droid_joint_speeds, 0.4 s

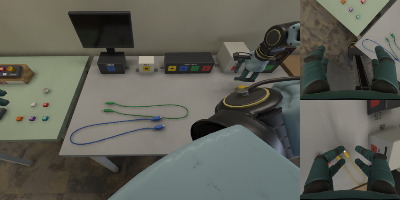R joints 43 139 -82 111 110 -43 22, 180 -644 93, 15 -19 -97, 60 -76 24, 24, tips 19 -20 131, 19 20 131, -19 20 131, -19 -20 131. L joints 120 39 -102 90 -67 97 -40, 489 173 263, 0 0 -100, 0 -100 0, 112, tips 19 66 131, 19 -66 131, -19 -66 131, -19 66 131. Torso joints 688. Base. Head -40 55. Camera 107 -48 527, 44 -37 -82, -64 -77 0

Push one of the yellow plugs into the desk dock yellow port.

[-0.52, -0.10, 0.22, -0.12, 0.04, 0.00, 1.41, 0.78, 0.000, 0.000, 0.000, 0.000, 0.000, 0.000, 0.000, 0.000, 0.000, 0.000, 0.000, 0.000, 0.00, 0.00, 0.00, 0.00, 0.00, 0.00, 0.00, 0.00, 0.000, 0.000, 0.000, 0.000, 0.000, 0.000, 0.000, 0.000, 0.000, 0.000, 0.000, 0.000, 0.000, 0.000, 0.000, 0.000, 0.00, 0.00]
